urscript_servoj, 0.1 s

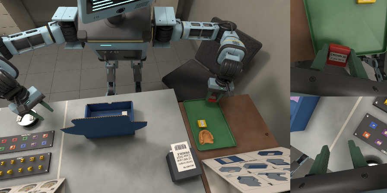R joints 127 64 -80 103 105 -88 -7, 514 -305 957, 9 28 -95, 76 -64 -12, 40. L joints 116 92 -77 113 92 -88 8, 419 495 896, 14 -3 -99, -23 -97 0, 39. Torso joints 330. Base. Camera 848 93 1607, -54 6 -84, 5 100 4
servoj([2.2188, 1.1090, -1.3990, 1.8060, 1.8257, -1.5439, -0.1201]) # right
rq_move(162) # right
servoj([2.0205, 1.6027, -1.3368, 1.9774, 1.5997, -1.5399, 0.1468]) # left
rq_move(165) # left
set_torso([0.330])
set_base([0.000, 0.000, 0.0000])

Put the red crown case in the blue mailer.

servoj([2.2191, 1.1096, -1.3987, 1.8072, 1.8259, -1.5439, -0.1195]) # right
servoj([2.0547, 1.5239, -1.2719, 2.0332, 1.6216, -1.6338, 0.3087]) # left
rq_move(218) # left
